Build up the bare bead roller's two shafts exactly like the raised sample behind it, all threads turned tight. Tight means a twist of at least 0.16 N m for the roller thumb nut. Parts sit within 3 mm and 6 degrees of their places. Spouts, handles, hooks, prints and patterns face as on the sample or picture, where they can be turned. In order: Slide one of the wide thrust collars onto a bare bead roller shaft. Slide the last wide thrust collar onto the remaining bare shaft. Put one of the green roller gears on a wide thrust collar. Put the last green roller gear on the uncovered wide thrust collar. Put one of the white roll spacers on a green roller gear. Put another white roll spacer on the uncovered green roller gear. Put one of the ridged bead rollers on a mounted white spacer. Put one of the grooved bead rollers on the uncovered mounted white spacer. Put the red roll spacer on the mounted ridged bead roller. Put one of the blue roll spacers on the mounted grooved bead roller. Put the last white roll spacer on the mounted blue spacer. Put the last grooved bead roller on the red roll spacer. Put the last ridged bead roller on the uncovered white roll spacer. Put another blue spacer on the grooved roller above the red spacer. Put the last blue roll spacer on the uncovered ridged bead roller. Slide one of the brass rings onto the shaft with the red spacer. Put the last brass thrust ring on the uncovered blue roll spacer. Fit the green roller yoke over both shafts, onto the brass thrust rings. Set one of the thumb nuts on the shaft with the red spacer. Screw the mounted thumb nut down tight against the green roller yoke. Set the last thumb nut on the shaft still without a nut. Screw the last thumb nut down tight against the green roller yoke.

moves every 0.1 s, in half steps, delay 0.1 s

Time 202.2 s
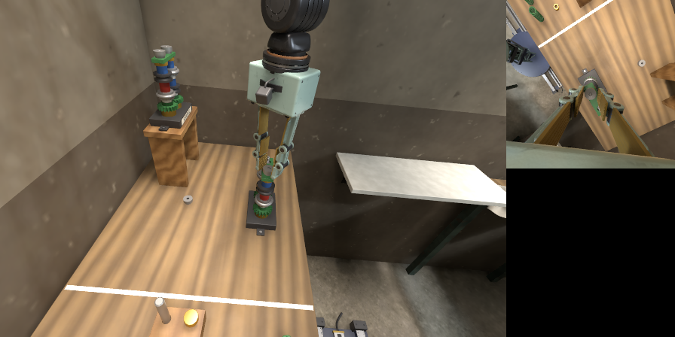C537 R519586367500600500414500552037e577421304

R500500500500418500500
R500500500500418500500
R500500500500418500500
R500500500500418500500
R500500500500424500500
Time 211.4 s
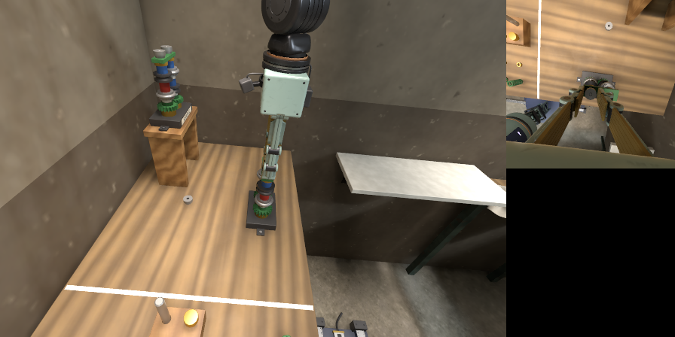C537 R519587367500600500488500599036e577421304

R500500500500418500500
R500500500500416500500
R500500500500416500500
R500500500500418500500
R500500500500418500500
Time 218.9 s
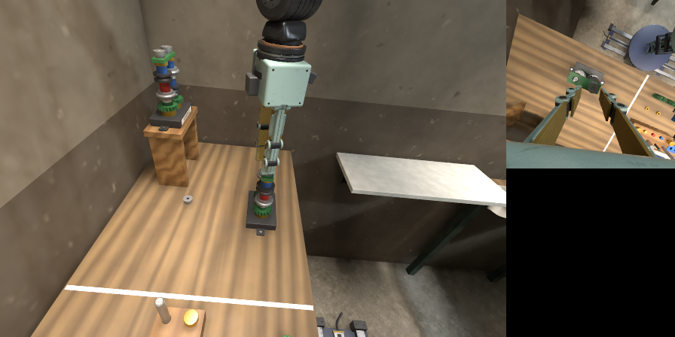C537 R512582369500600501529500404048e575421303

R431524511499462497500
R435534513500462500500
R438536510502462501500
R439542509503464502500
R441544510503464502500
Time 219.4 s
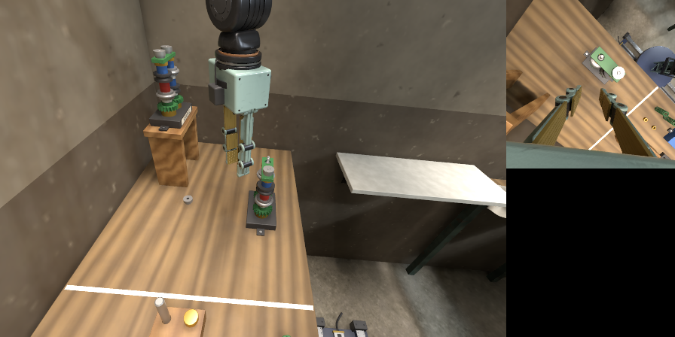C537 R495590371503600501559499420048e561431309

R443546511502462501500
R444548509502462501500
R444550509503464502500
R444550509503464502500
R446552510503462502500
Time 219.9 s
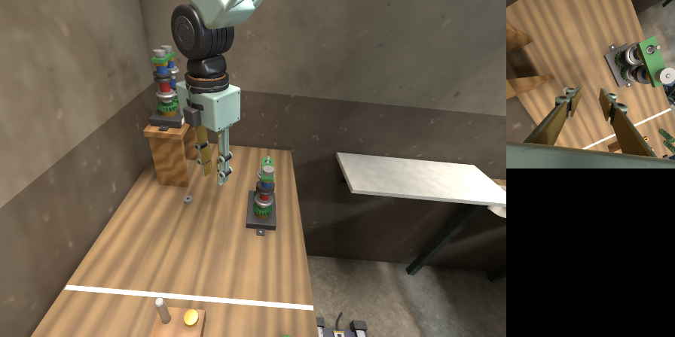C537 R480603374504600503583499445048e547443314

R446552510503462502500
R447552508503464502500
R447552508503464502500
R448552509503464502500
R451548508503466502500
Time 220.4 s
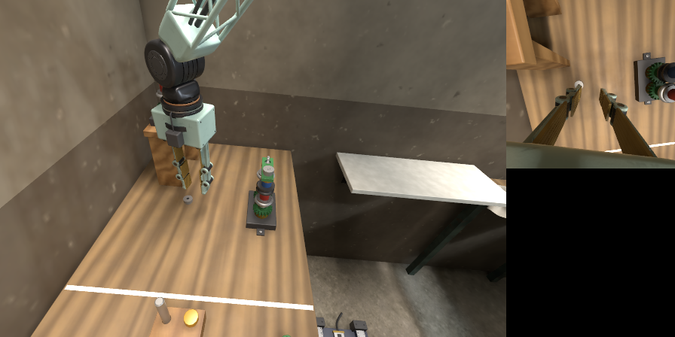C537 R466616376503600505597498476048e535456317

R459538506502472504500
R473526503502482504500
R487510502502492504500
hold
R502500501
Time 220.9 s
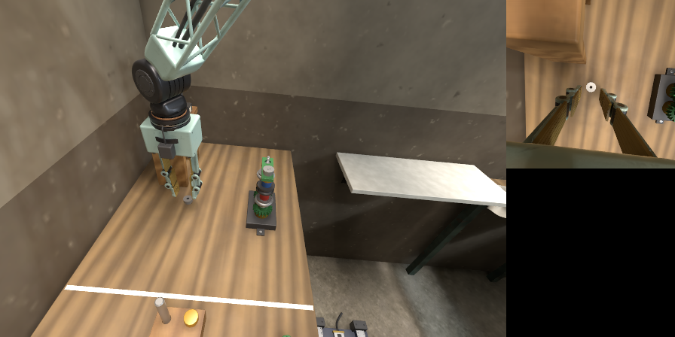C537 R459622377501600507600499490048e531461318

hold
R500504500
R502522501
R501542503
R500550504500498500500
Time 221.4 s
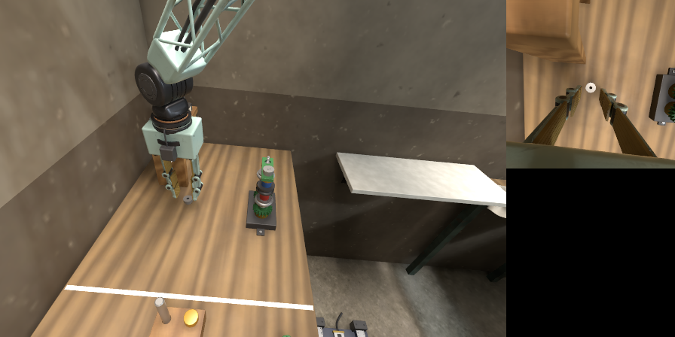C537 R460627378501600507600500490048e530464320

R501542503
R501524503
R500510500
hold
R500498500500500500468
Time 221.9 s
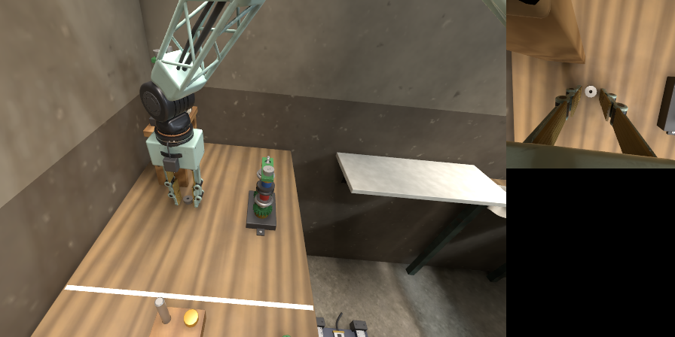C537 R460633378501600507600500491048e528467321

R500500500
hold
hold
hold
hold
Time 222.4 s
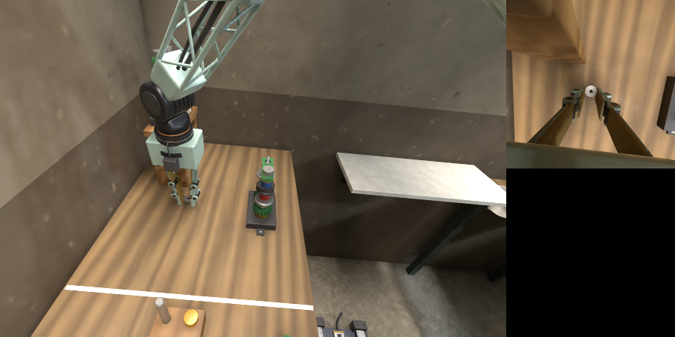C537 R460633378501600507600500491027e528467321

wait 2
R501484498
R504464498
R517436498500490500500
R533420499500480500500
R549422499500472500500
